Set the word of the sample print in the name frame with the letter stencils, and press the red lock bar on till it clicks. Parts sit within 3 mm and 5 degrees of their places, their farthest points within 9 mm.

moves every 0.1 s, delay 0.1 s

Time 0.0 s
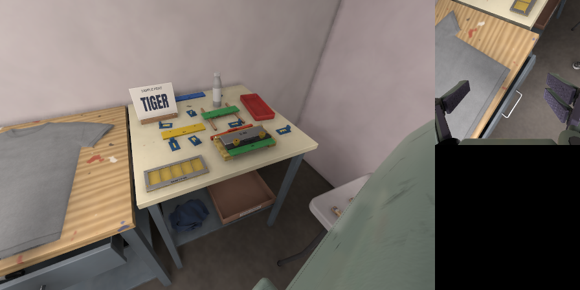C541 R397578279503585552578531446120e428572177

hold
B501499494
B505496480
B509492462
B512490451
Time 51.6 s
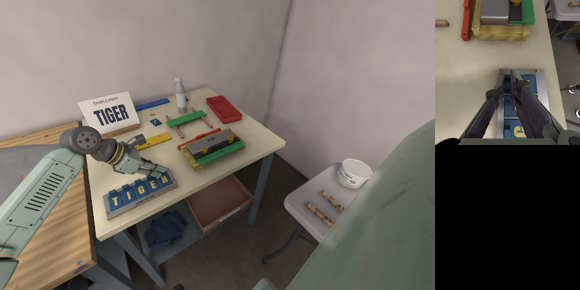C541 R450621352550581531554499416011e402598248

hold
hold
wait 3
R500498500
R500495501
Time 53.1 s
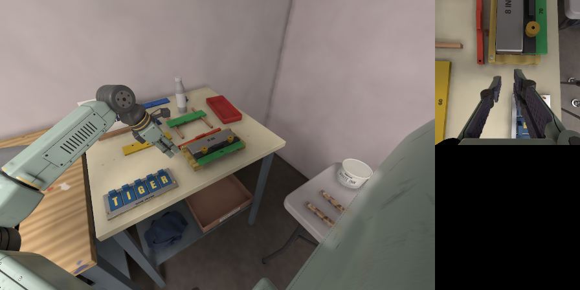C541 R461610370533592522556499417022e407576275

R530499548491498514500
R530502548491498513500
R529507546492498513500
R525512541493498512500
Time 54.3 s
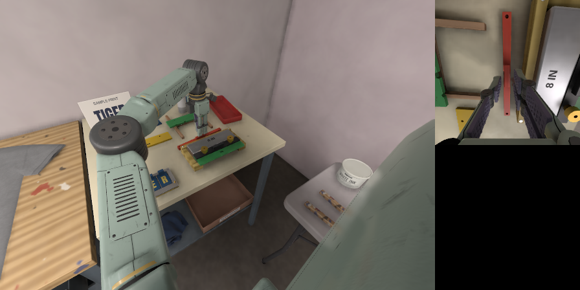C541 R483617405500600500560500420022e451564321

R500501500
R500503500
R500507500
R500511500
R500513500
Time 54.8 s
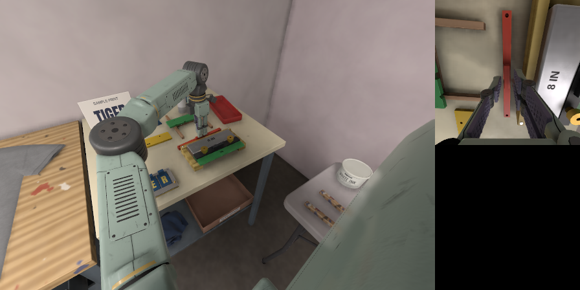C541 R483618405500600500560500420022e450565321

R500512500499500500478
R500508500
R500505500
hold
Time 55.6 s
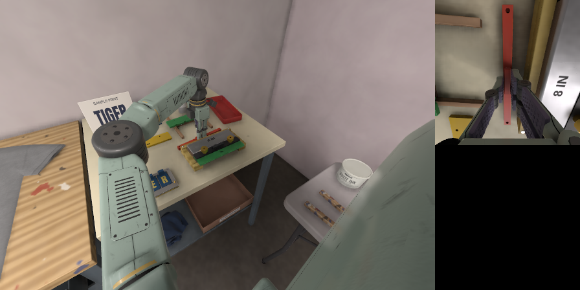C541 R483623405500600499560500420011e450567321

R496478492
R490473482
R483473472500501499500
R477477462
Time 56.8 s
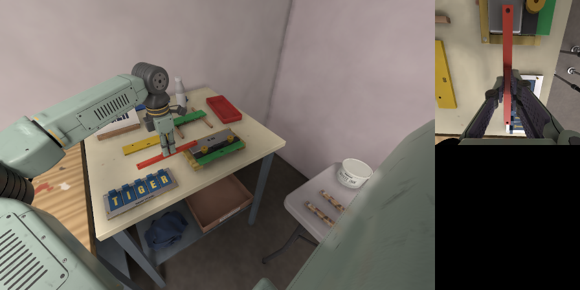C541 R457607361500600500556500417011e415558285

R473509453
R474511454499501500500
R475513457499502500500
R481513467
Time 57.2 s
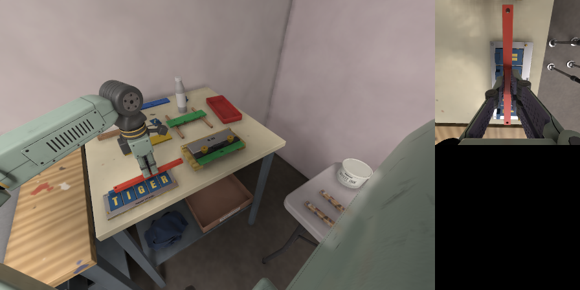C541 R446611341500600500555500416011e406561264

R487512477
R492510487
R496506494
hold
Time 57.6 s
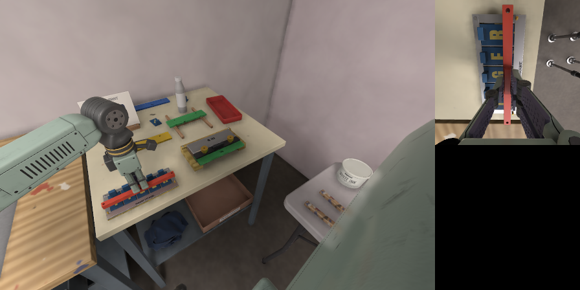C541 R441616333500600500554500416011e402564252

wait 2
R501500499
R503500497
R504500494500501500500
R505502493
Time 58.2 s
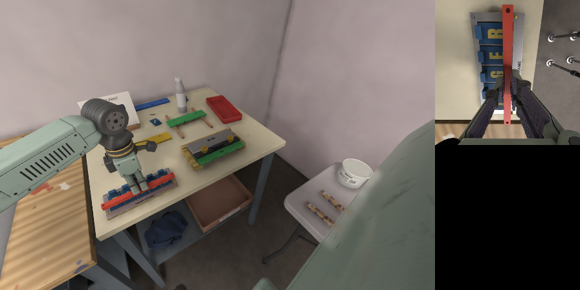C541 R441616332500600500554500416011e402564251

R504504495
R503506497
R501506499
R500505500500500501500
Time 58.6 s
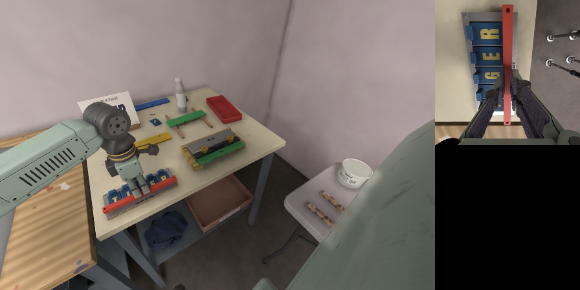C541 R443618330500600500554499416011e402565250

R500504500
hold
R500501500
hold
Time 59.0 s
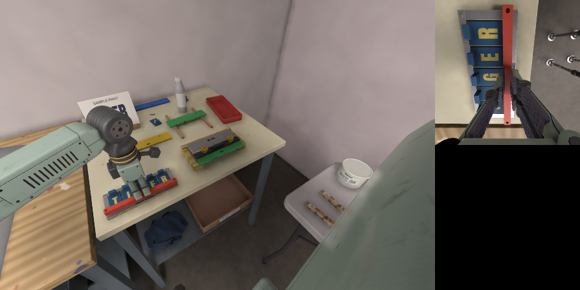C541 R443619330499600500554500416011e402565250

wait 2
R500501500
R500502500
R500504500
R500506500
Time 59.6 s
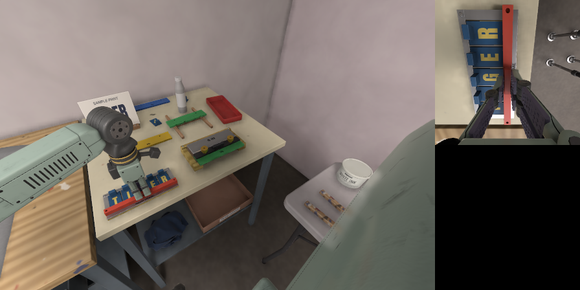C541 R443620330500600500554500416011e402566250

R500509500
R500511500
R500512500
R500513500
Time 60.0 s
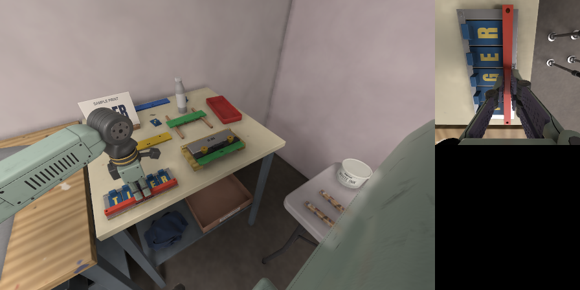C541 R442620330499600500554500416011e402566250

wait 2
R500512500
R500510500
R500506500
R500503500
R500501500
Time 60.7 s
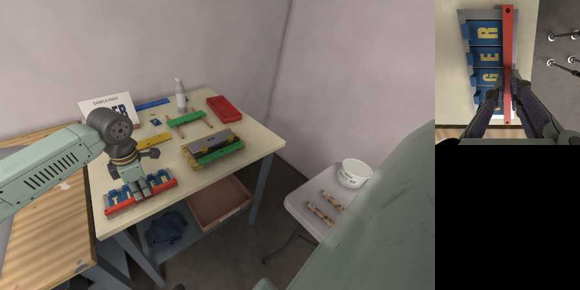C541 R443620330499600500554500416011e402566250

R500499500
hold
hold
R500499500500500500516
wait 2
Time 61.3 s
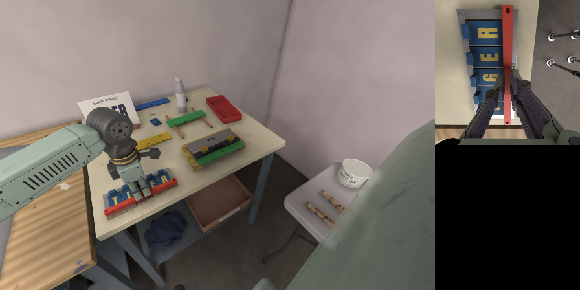C541 R443620329499600500554500416012e402566249

hold
hold
hold
R500499500
R500497500
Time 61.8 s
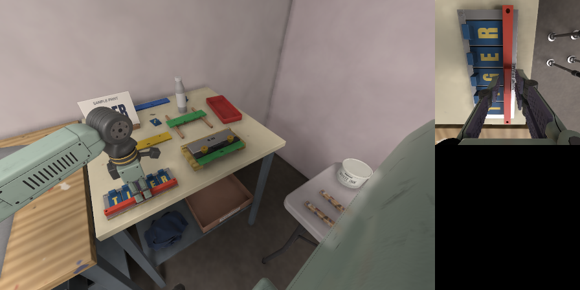C541 R443620329499600500554500416027e402566249

R500491500500500500540
R501482500501500500540
R502473498503500502540
R503466495507500504540
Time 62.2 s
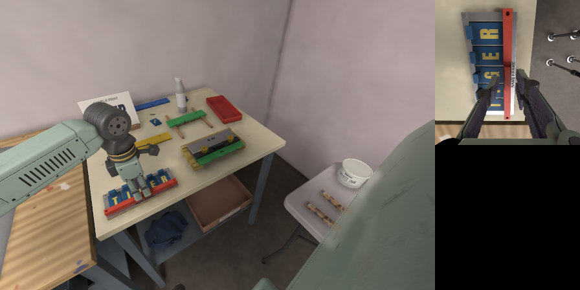C541 R443616329499600500554501416033e402564249

R504465492511500506540e502487480
R505467490514500507540
R505473490515500508500
R505480492513500507500
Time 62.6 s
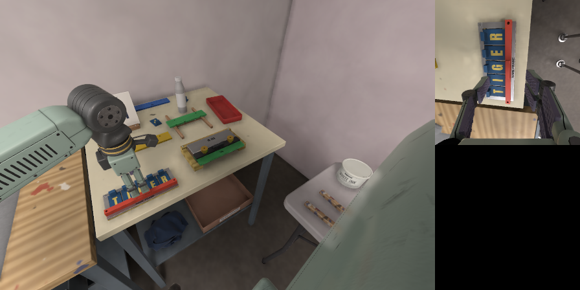C541 R444601327491598515553517417067e403558242

R503488494509500505500
R501493497505500502500
R501497499503500501500
hold
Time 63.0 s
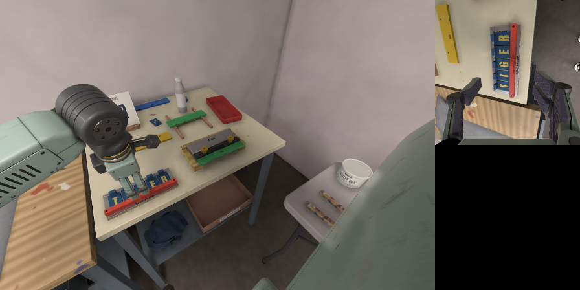C541 R446595324484594529551534421090e404556234

hold
hold
hold
hold
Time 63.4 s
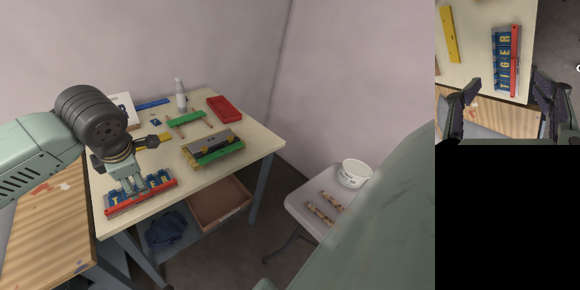C541 R446595324483594531551535421090e404556234

hold
hold
hold
hold
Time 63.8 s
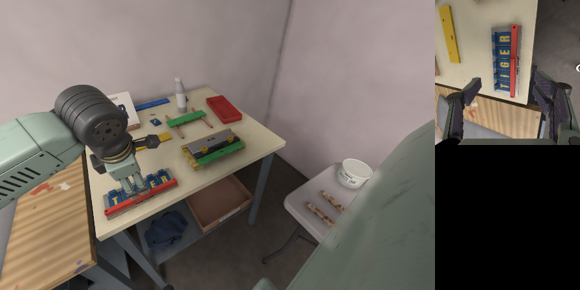C541 R446595324483594530551535421090e404556234

hold
hold
hold
hold
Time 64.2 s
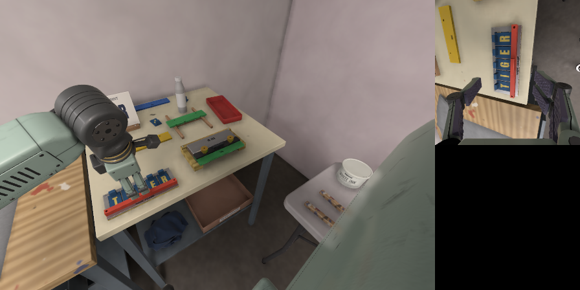C541 R446595324483594530551535421090e404556234

done
